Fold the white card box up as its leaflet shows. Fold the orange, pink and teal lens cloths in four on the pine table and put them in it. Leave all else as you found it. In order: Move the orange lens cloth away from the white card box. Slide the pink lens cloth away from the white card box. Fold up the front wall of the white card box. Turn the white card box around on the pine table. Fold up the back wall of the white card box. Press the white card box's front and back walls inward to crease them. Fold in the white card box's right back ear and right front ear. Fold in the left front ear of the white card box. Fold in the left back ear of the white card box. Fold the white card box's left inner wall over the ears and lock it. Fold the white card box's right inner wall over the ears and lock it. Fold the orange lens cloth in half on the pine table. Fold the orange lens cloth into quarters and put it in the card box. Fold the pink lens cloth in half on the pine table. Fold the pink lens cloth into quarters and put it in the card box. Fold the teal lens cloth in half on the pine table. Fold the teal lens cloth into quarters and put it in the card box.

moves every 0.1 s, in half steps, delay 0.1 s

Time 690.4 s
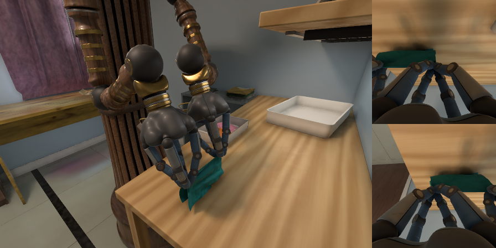C523 R498572330529592475596473509000t500492681i512499681m499512681r489502682e415541423 L523571359528593475498527596000t500509679i512502681m499489681r490500683e528528476

R491508508493500494500 L490508511495500493500e494508516
R490508511493500494500 L488508512495500493500
R488508512495500493500 L490508511495500493500
R488510512495500493500 L488510512494500492500
R488512514494500492500 L488510512492500492500
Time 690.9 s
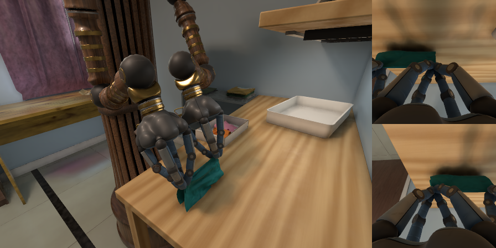C523 R495575332534589470594468511000t500492681i512499681m499512681r489502682e410541432 L521574361534589470500532595000t500509679i512501681m499489681r490500683e525531481

R488510514492500492500 L488512514493500494500
R487510514493500494500 L488510514495500493500
R487510514493500494500 L486510513495500493500
R488510512496500495500 L488510514496500495500
R488510512497500497500 L488512514496500495500
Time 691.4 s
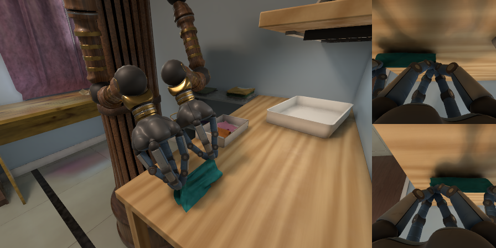C523 R492578335539586466592463513000t500492681i512499681m499512681r489502682e404540441 L518577364539586466502536593000t500509679i512501681m499489681r490500683e519534487

R488510512497500497500 L488510512496500495500
R487512514496500495500 L488510512
R488510514 L488510512497500497500
R488510514497500497500 L488510514496500495500
R488508512497500497500 L487510514
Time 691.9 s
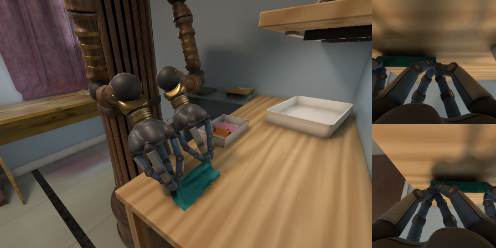C523 R489581337541583463591461514000t500492681i513499681m499512681r489502682e400539448 L515580367542583463503539592000t500508679i512501681m499489681r490500683e513537492

R486508513498500496500e478494514 L486510513498500496500
R488508512498500496500e475494508 L488508512
R488508512 L488508512
R486508513 L488508512
R488506512 L488508514e488504512
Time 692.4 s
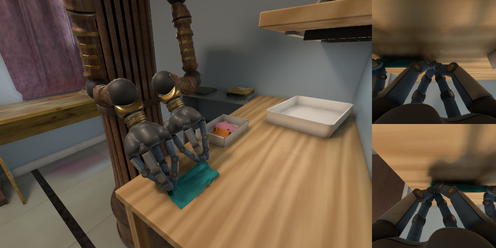C523 R485584340543582462590459514000t500492681i513499681m499512681r489502682e395537452 L511583370543582462504540592000t500508679i512501681m499489681r490500683e509538496

R488506514 L488508514e488504512
R488506514 L488508514e485504511
R488504512e481496502 L488506512e483504512
R490502511e477496497 L490504511e481504512
R490502511e480496500 L488502512e481504512
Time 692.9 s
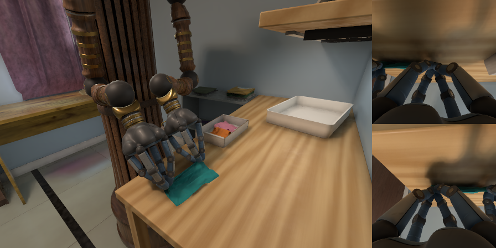C523 R482585343543582462590459515000t500492681i513499681m499512681r489502682e391536454 L508585373543582462504540592000t500508679i512501681m499489681r490500683e504539499

R488502512e485496506 L488502512e480504513
R488500512 L488502514e477504512
R490498511 L490502513e475504513
R490500511 L490500511e472504512
R488500512 L490500511e466504512
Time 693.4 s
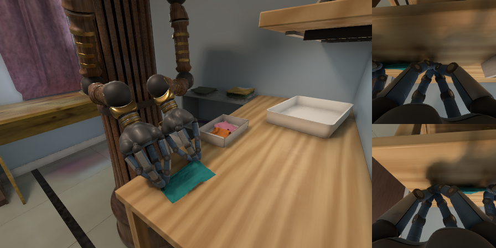C523 R479586346543582462590459514000t500492681i513499681m499512681r489502682e387534456 L505586375543582462504540592000t500508679i512501681m499489681r490500683e497541503

R490500511 L490498511e462502514
R491500510 L490498511
R491500510 L490500511
R490498511 L491500510
R491498510 L491500510
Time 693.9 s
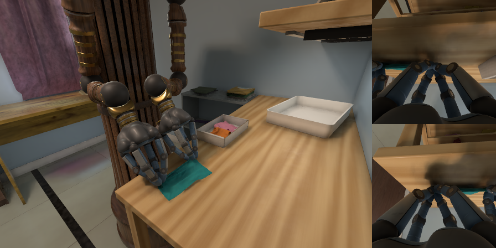C523 R477586348543582462590459514000t500492681i513499681m499512681r489502682e385533459 L502586378543582462504540592000t500508679i512501681m499489681r490500683e488541506

R492498508 L493498509
R494498507 L492500508
R496498506 L496500506e477498508
Le483500505
hold
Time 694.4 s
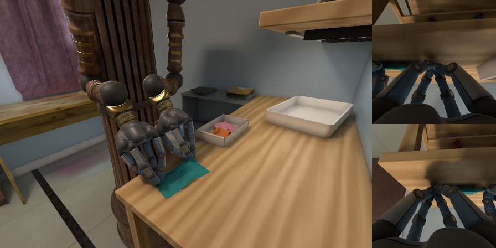C523 R475586349543582462590459514000t500492681i513499681m499512681r489502682e384532460 L501586379543582462504540592000t500508679i512501681m499489681r490500683e482541508

hold
hold
hold
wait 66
R498498501r524498485 L502498504498500501500
R497498499t500512492i482501489m501483489r519498488 L502496506t500492494i482498488m500518488r521501487
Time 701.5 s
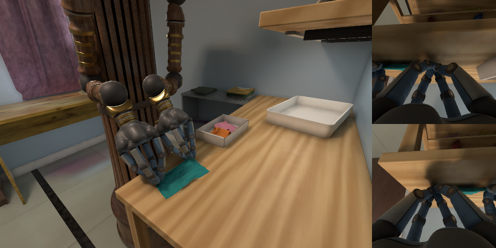C523 R475586349543582462590459514000t500492681i513499681m499512681r489502682e384532460 L501586379543582462504540591000t500507678i513502681m500489681r490499683e481541509

R495498498498500501500t500498496i496501494m501497494r503498493 L503496507t500504498i496498494m500503494r501501496
R495496498t500492496i510501497m501511498r489498497 L503498507t500517501i510498497m500489497r488501496
R495496498t500483500i513501499m501514499r485499498 L503498507i513498499m500485499r485501496
R495496498t500483501i514501500m501516501r485499500 L504496509t500514502i513499500m500484501r487500498
R492496501t500490501i508500501m500508501r492500501 L500496511i508500501m500491501
